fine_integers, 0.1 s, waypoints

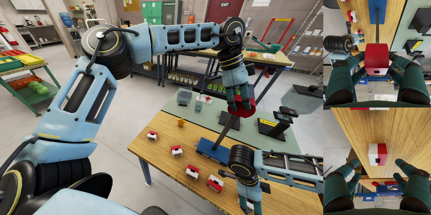R 366 -205 825, -2 -53 -85, 100 -4 0, 77, tips 19 -47 131, 19 47 131, -19 47 131, -19 -46 131. L 518 -40 1111, 1 -53 -85, 100 1 0, 36, tips 19 25 130, 19 -27 130, -19 -26 130, -19 26 130. Base. Camera 126 43 1345, 64 39 -66, 52 -86 0
36641,-20535,82525,19459,18728,-5506,7689,1857,-4655,13096,1857,4654,13107,-1857,4652,13107,-1857,-4649,13107,51807,-3977,111085,18939,19150,-5434,3570,1856,2539,13001,1857,-2650,13044,-1857,-2642,13040,-1857,2558,13027,0,0,0

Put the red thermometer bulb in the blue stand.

36596,-20520,81873,19450,18799,-5466,6035,1857,-3455,13096,1857,3454,13107,-1857,3452,13107,-1857,-3449,13107,51804,-3979,110731,18940,19152,-5433,2077,1855,964,12507,1857,-149,12158,-1857,-141,12157,-1857,112,12156,-35,-14,-1
